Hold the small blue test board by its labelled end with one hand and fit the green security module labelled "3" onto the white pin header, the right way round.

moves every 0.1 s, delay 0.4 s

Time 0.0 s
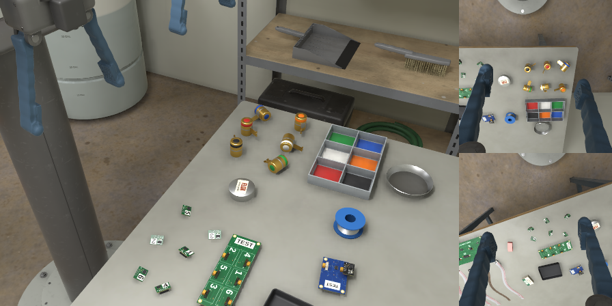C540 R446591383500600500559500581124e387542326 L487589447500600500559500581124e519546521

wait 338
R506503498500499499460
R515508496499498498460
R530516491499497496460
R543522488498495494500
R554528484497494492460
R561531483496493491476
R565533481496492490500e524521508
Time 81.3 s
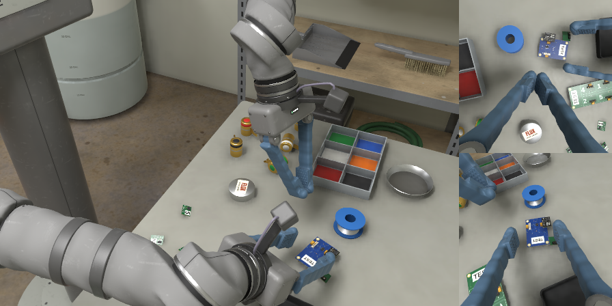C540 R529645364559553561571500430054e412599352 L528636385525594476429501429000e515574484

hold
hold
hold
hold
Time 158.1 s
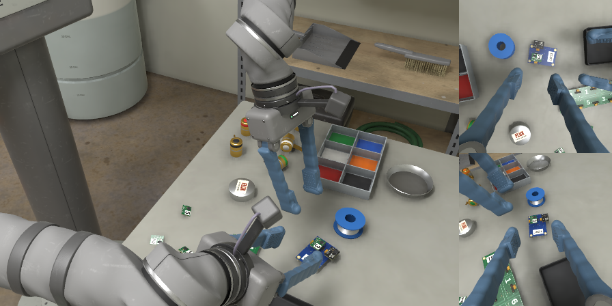C540 R522635356558553562573500432050e406596345 L527633378526594477431502428040e513562476

hold
hold
hold
hold
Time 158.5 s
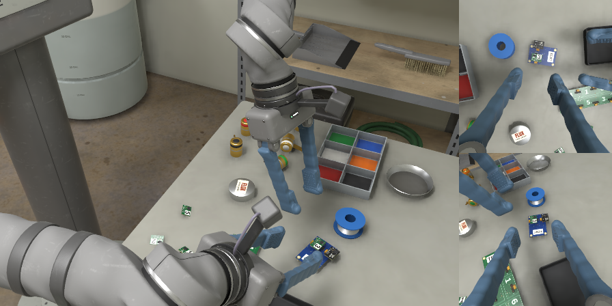C540 R522635356558553562573500432050e406596345 L527633378526594477431502428040e513562476

hold
hold
hold
hold
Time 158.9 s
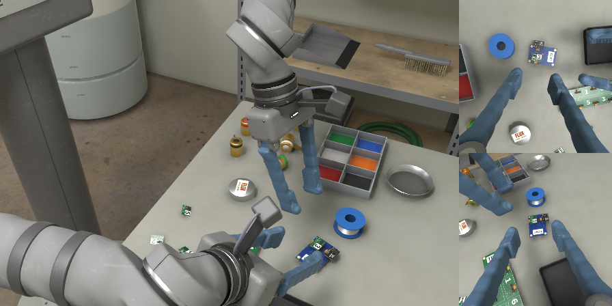C540 R522635356558553562573500432050e406596345 L527633378526594477431502428040e513562476

hold
hold
hold
hold
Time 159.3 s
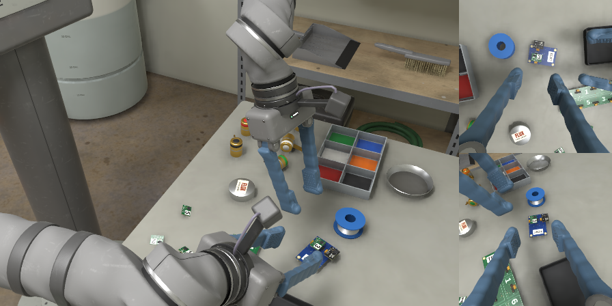C540 R522635356558553562573500432050e406596345 L527633378526594477431502428040e513562476

hold
hold
hold
hold
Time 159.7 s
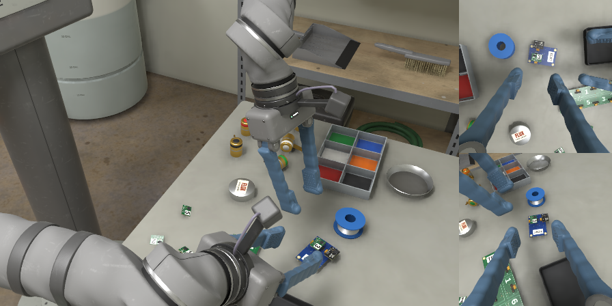C540 R522635356558553562573500432050e406596345 L527633378526594477431502428040e513562476

hold
hold
hold
hold
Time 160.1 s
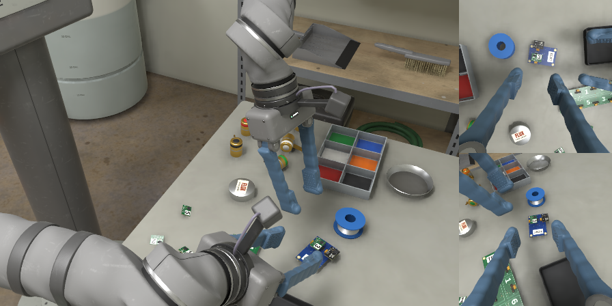C540 R522635356558553562573500432050e406596345 L527633378526594477431502428040e513562476

hold
hold
hold
hold
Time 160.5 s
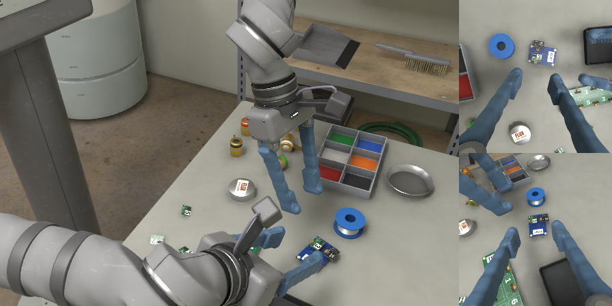C540 R522635356558553562573500432050e406596345 L527633378526594477431502428040e513562476

hold
hold
hold
hold
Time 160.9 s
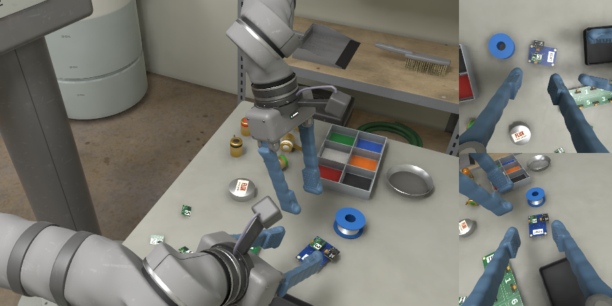C540 R522635356558553562573500432050e406596345 L527633378526594477431502428040e513562476

hold
hold
hold
hold
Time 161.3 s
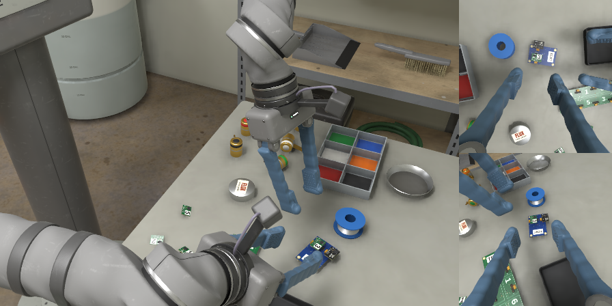C540 R522635356558553562573500432050e406596345 L527633378526594477431502428040e513562476

hold
hold
hold
hold
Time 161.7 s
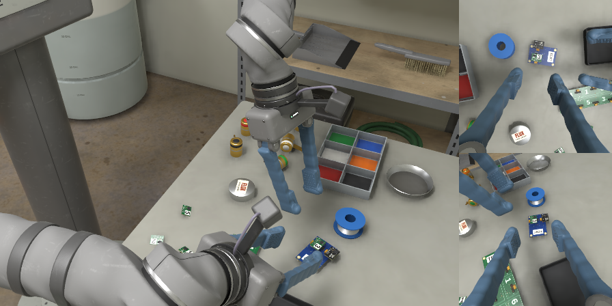C540 R522635356558553562573500432050e406596345 L527633378526594477431502428040e513562476

hold
hold
hold
hold
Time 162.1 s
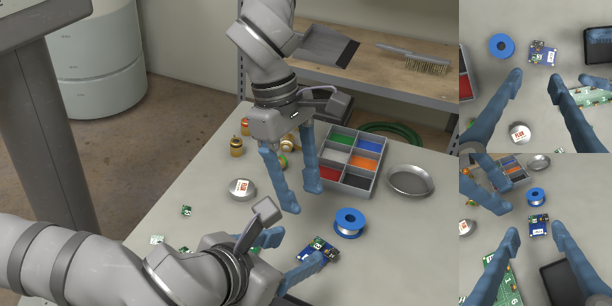C540 R522635356558553562573500432050e406596345 L527633378526594477431502428040e513562476

done
